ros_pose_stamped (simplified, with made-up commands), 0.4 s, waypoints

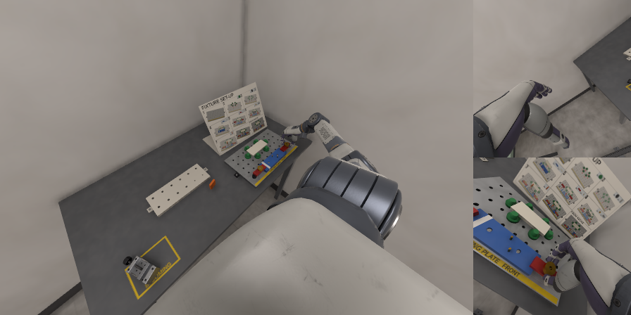R 359 -721 68, -1 0 -100, 100 8 -1, 25, tips 15 26 124, 24 67 126, 6 67 126, -10 40 66, -22 39 59. L 331 511 484, 0 0 -100, -100 0 0, 96, tips 15 12 123, 21 -106 124, 4 -106 125, -13 -107 122, -28 -104 102. Base. Head -45 50. Camera 104 -54 721, 45 -45 -77, -71 -71 0
right_pose: {position: {x: 0.3585, y: -0.7208, z: 0.0684}, orientation: {x: -0.678, y: -0.735, z: 0.004, w: 0.003}}
right_gripper: {position: 0.0255}
right_thumb: {thumb_x: 0.0148, thumb_y: 0.0264, thumb_z: 0.1244}
right_index: {index_x: 0.0235, index_y: 0.0666, index_z: 0.1257}
right_middle: {middle_x: 0.0060, middle_y: 0.0671, middle_z: 0.1257}
right_ring: {ring_x: -0.0098, ring_y: 0.0404, ring_z: 0.0660}
right_little: {little_x: -0.0215, little_y: 0.0392, little_z: 0.0592}
left_pose: {position: {x: 0.3314, y: 0.5109, z: 0.4843}, orientation: {x: -0.707, y: 0.707, z: 0.000, w: 0.000}}
left_gripper: {position: 0.0960}
left_thumb: {thumb_x: 0.0150, thumb_y: 0.0120, thumb_z: 0.1231}
left_index: {index_x: 0.0211, index_y: -0.1057, index_z: 0.1242}
left_middle: {middle_x: 0.0040, middle_y: -0.1062, middle_z: 0.1253}
left_ring: {ring_x: -0.0126, ring_y: -0.1069, ring_z: 0.1215}
left_little: {little_x: -0.0282, little_y: -0.1044, little_z: 0.1022}
base: {forward: 0.0000, left: 0.0000, turn_left: 0.000}
head: {pan: -0.784, tilt: 0.874}

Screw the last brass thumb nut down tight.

right_pose: {position: {x: 0.3598, y: -0.7217, z: 0.0700}, orientation: {x: -0.573, y: -0.820, z: 0.000, w: 0.002}}
right_gripper: {position: 0.0087}
right_thumb: {thumb_x: 0.0151, thumb_y: 0.0343, thumb_z: 0.1228}
right_index: {index_x: 0.0233, index_y: 0.0617, index_z: 0.1246}
right_middle: {middle_x: 0.0061, middle_y: 0.0623, middle_z: 0.1251}
right_ring: {ring_x: -0.0098, ring_y: 0.0405, ring_z: 0.0652}
right_little: {little_x: -0.0211, little_y: 0.0392, little_z: 0.0587}
left_pose: {position: {x: 0.3318, y: 0.5108, z: 0.4842}, orientation: {x: -0.707, y: 0.707, z: 0.001, w: 0.000}}
head: {pan: -0.781, tilt: 0.874}
